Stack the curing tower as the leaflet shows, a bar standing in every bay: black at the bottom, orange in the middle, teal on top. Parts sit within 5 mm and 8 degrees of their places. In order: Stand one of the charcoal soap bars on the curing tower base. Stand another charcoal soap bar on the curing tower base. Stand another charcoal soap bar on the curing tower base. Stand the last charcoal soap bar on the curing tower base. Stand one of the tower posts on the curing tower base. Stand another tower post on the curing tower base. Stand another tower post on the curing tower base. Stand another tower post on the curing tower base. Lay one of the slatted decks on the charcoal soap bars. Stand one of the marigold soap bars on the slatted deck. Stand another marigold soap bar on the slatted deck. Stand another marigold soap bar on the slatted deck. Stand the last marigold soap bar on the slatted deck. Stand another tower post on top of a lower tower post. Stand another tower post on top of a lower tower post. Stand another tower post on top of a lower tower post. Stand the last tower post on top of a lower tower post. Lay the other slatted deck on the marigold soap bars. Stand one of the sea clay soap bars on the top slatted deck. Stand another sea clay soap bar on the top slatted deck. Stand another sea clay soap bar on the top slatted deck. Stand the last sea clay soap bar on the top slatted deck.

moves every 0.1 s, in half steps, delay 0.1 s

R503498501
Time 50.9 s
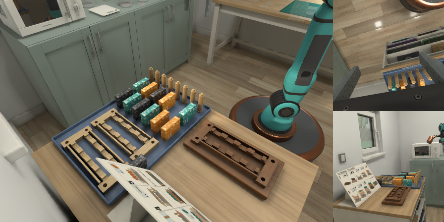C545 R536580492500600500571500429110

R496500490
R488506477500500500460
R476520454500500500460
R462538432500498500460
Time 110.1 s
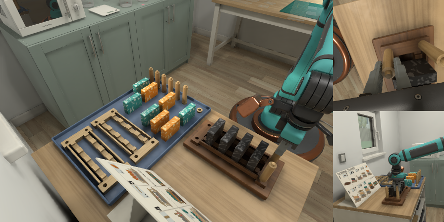C545 R590631335500600500434500424021

hold
R501500502500500500514
hold
hold
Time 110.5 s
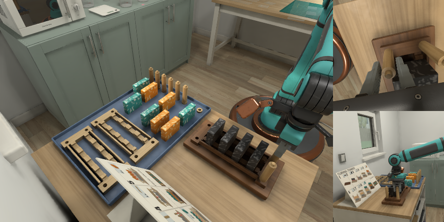C545 R590632335500600500434500425035

hold
R501494502
R501480502
R499460503
R497440507
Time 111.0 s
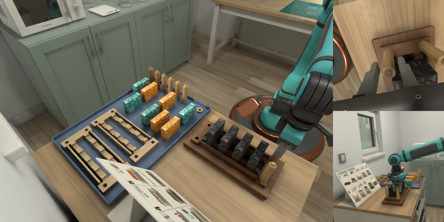C545 R590631335500600500434500425035

R491434515
R471448540
R449468565
R431486589
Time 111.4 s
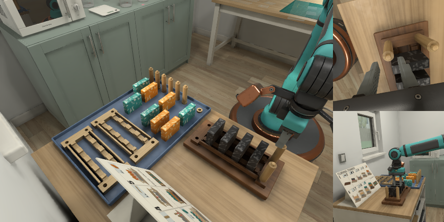C545 R587621339500600500434500424035

R421492602500502500500
R417498607
R415500608
R415502608
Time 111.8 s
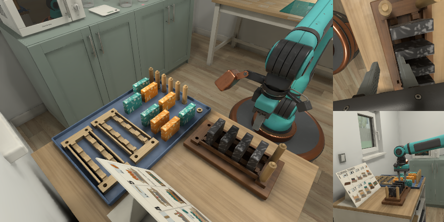C545 R574620355500600499434500425035

R415502608
R416502610
R416502610
R416504610
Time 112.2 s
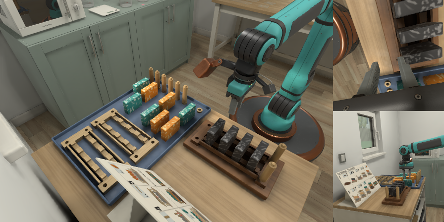C545 R559621373501600499434500425035

R415506608501502502500
R415506608
R415506608
R415506608
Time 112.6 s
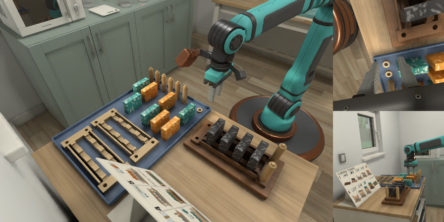C545 R544622392500600499433500426035

R415508608
R418512606
R422512601
R437514583503502501500
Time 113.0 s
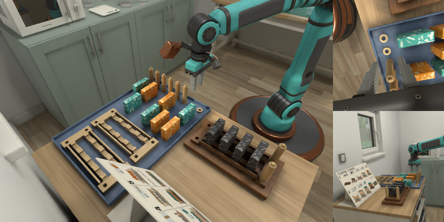C545 R530624410500600499433499426035

R453514561
R475510532
hold
R499498503
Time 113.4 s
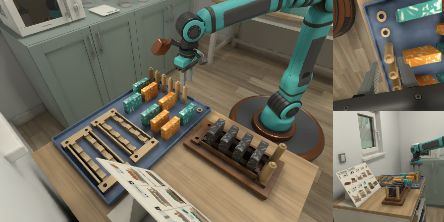C545 R522626420501600500433500426035

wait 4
R503498498
hold
hold
hold
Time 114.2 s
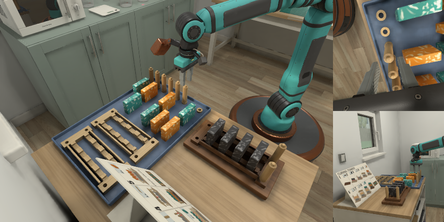C545 R522626420500600500433500426035

R503512501
R503528498
R503548498
R503558498
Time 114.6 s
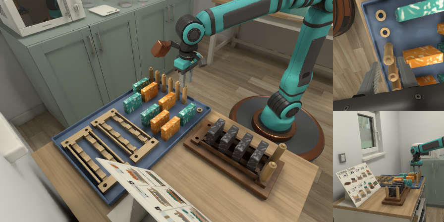C545 R522630419500600500433500426035

R503552501
R503538501
R503518501
hold
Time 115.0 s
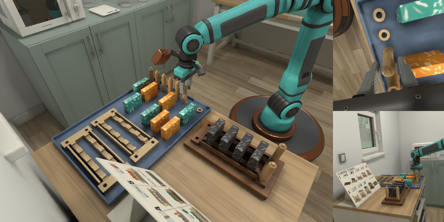C545 R522638419500600500433500426035

hold
R502496499500500500465
hold
hold
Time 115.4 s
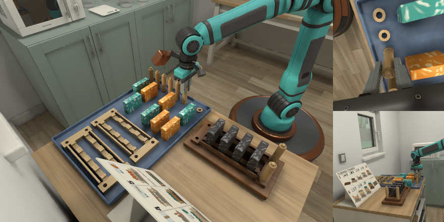C545 R522639419500600500433500426021

R503498501
R503494501
R503480501
R503458498
R504428488
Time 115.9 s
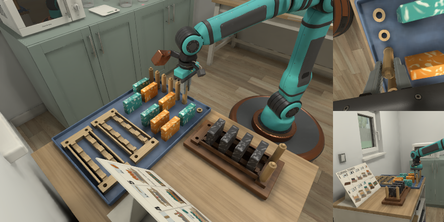C545 R522638419500600500433500426021

R505404471
R509398442
R514410413500498500500
R516436391
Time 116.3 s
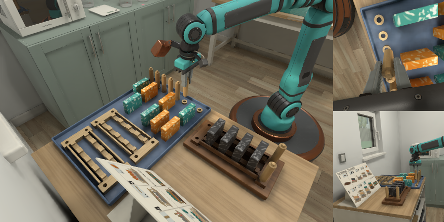C545 R522624415500600500433500426021

R518458375
R518480368498498501500
R519496365
R520510367
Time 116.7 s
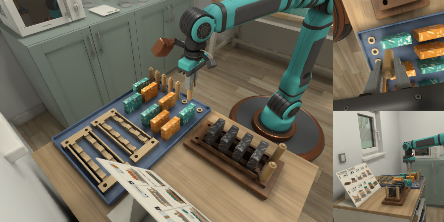C545 R525616395500600501433501425021

R519522369
R518534375
R516544383499498498500
R513546412
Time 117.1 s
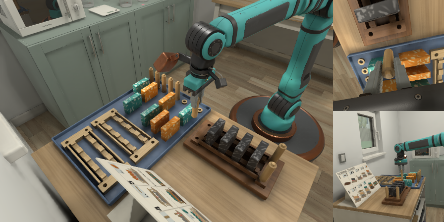C545 R528619373500600501434500425021

R509542442
R506526472
R504512491498500501500
hold
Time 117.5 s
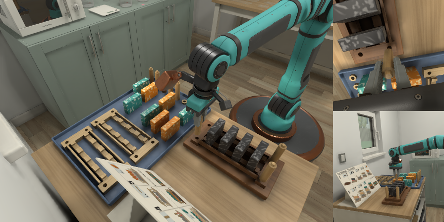C545 R529626361500600500434501425021

hold
hold
hold
R502504499
R502512499
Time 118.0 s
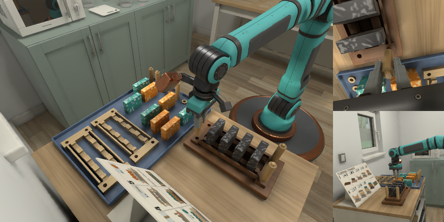C545 R529627360500600500434500424021

R502518499
R503518501
R503516501
R503514501
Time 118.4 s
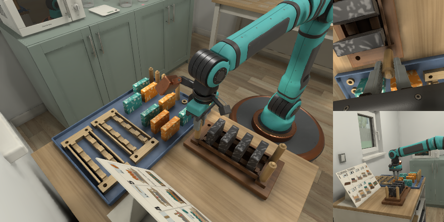C545 R529630360500600500434500424021

R503510501
hold
hold
R503500501500500500514
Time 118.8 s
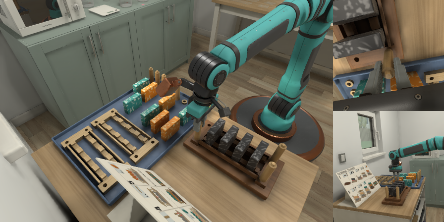C545 R529632360500600500434500425021

hold
hold
hold
R501494502
R501480502
